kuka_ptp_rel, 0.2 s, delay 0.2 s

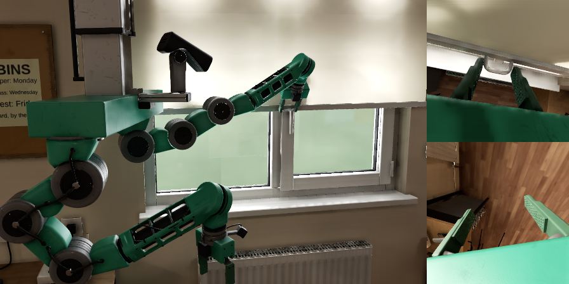R joints -14 -58 85 91 126 153 -90, 313 -121 973, 1 16 -99, 69 -72 -11, 104. L joints 23 100 6 15 85 139 11, 558 637 1363, -17 62 -77, 97 26 0, 56. Torso joints 302. Base. Camera 415 -1169 1534, -10 98 -17, 100 10 -1

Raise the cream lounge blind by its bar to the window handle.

L: PTP_REL {A1 0.00, A2 0.10, A3 -0.14, A4 0.03, A5 0.03, A6 -0.04, A7 0.04}
L: GRIP(71.3)
